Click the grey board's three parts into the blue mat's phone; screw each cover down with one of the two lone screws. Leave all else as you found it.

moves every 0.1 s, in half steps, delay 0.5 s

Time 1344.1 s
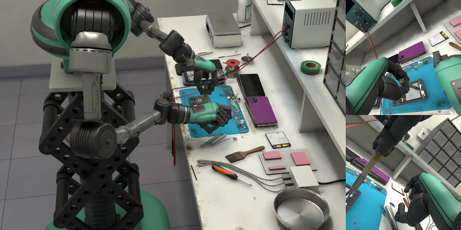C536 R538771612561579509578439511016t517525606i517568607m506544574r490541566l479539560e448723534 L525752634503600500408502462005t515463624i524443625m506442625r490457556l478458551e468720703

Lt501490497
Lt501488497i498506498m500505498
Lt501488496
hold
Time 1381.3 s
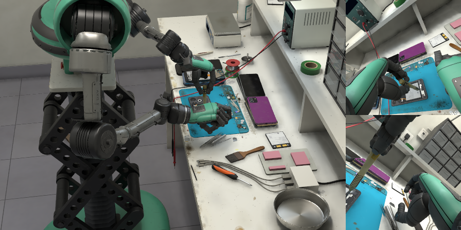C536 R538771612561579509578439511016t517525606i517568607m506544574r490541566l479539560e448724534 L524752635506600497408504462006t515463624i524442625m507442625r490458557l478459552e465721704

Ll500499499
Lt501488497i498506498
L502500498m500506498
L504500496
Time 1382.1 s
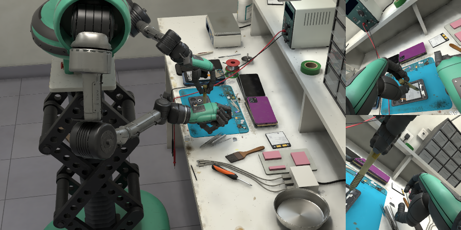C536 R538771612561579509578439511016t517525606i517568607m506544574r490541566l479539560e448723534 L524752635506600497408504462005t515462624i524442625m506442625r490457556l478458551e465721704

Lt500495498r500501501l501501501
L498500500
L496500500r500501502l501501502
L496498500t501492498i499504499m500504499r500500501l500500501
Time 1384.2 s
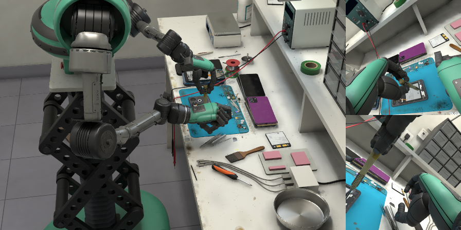C536 R538771612561579509578439511016t517525606i517568607m506544574r490541566l479539560e448724534 L525752635506600497408504462005t515462624i524443625m506442625r490457556l478458551e465721704

hold
L500500500
hold
hold
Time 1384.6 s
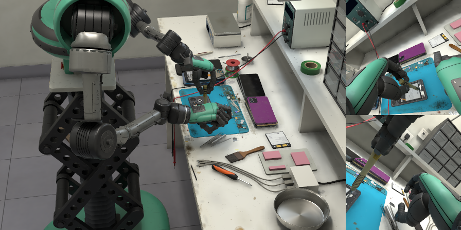C536 R538771612561579509578439511016t517525606i517568607m506544574r490541566l479539560e448724534 L525752635506600497408504462005t515462624i524443625m506442625r490457556l478458551e465721704

Lt501491497i499505498
hold
L500500500
hold
hold
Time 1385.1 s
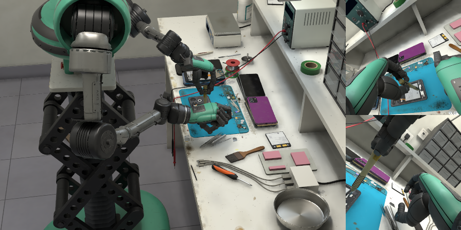C536 R538771612561579509578439511016t517525606i517568607m506544574r490541566l479539560e448724534 L525752635506600497408504462005t515462624i524443625m506442625r490457556l478458551e465721703

L500498500t501490497
L500496500
hold
hold
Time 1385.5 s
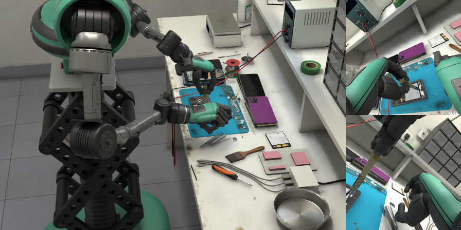C536 R538771612561579509578439511016t517525606i517568607m506544574r490541566l479539560e448723534 L525752635506600497408504462005t515462624i524443625m506442625r490457556l478458551e465721703

L500498500
hold
hold
hold
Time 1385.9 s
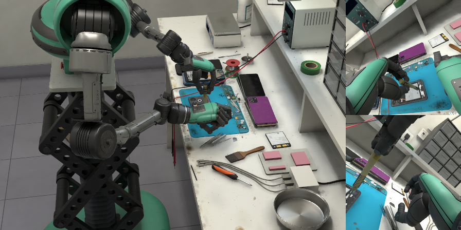C536 R538771612561579509578439511016t517525606i517568607m506544574r490541566l479539560e448724534 L525752635506600497408504462005t515462624i524442625m506442625r490457556l478458551e465721703

L498500502
hold
hold
L500500500
L500502500
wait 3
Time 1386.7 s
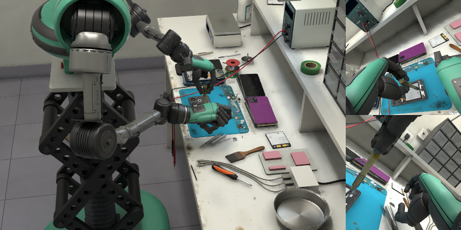C536 R538771612561579509578439511016t517525606i517568607m506544574r490541566l479539560e448724534 L524752635506600497408504462005t515462624i524442625m506442625r490457556l478458551e465721704

L500500500
L500502500
hold
hold
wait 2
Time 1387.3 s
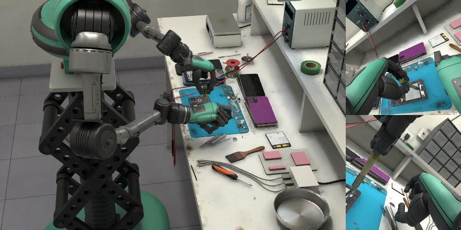C536 R538771612561579509578439511016t517525606i517568607m506544574r490541566l479539560e448724534 L524752635506600497408504462005t515462624i524442625m506442625r490457556l478458551e465721704

L502502500
L510504496502500510500
L516502495505502518500
L514502495505516514500
L506502496502530506500
L500502500500546502500
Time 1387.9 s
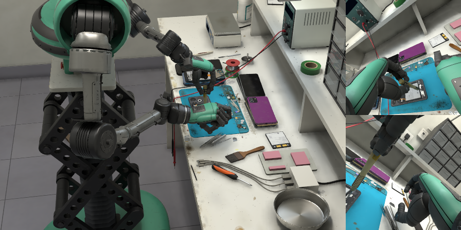C536 R538771612561579509578439511016t517525606i517568607m506544574r490541566l479539560e448723534 L524752635506600497408504462005t515462624i524443625m506442625r490457556l478458551e464721704

L498502500500560500500
L498502498500566500500
L498502498500564500500
L498504498500554500500
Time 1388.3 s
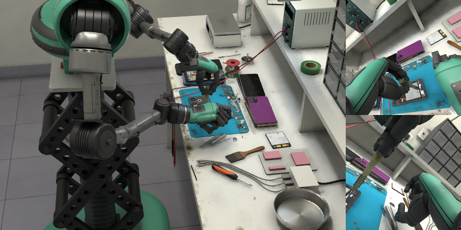C536 R538771612561579509578439511016t517525606i517568607m506544574r490541566l479539560e448724534 L527752634497600500405497469005t515462624i524443625m506442624r490457556l478458551e468720703

L498504498500540500500
L498502500500522500500t500489496i499505499m500505498
hold
hold
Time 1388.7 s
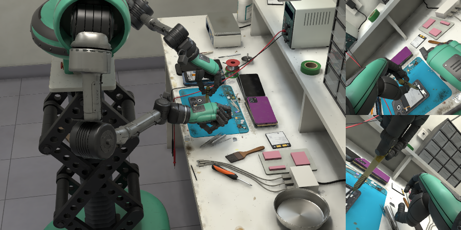C536 R538771612561579509578439511016t517525606i517568607m506544574r490541566l479539560e448723534 L527752633497600502401497511005t515462624i524443625m506442624r490457556l478458551e467715714

hold
Lt501491497m500504498
L498504500
L496502502498502500500
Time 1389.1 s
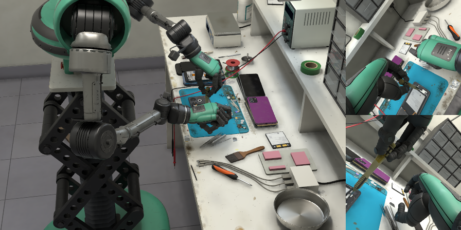C536 R538771612561579509578439511016t517525606i517568607m506544574r490541566l479539560e448723534 L526752633498600503406497534005t514462624i524442625m506442624r490457556l478458551e467712718

L496502502498516500500
L498504500500530500500
L498504500500548500500
L498502500500562500500
L498502500500568500500
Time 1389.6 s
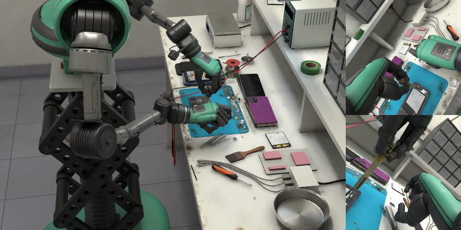C536 R538771612561579509578439511016t517525606i517568607m506544574r490541566l479539560e448723534 L526752633498600502406497535005t514462624i524443625m506442624r490457556l478458551e467712718

L498504502500568500500
L498504502500570500500
L498504502500568500500
L498502502500558500500
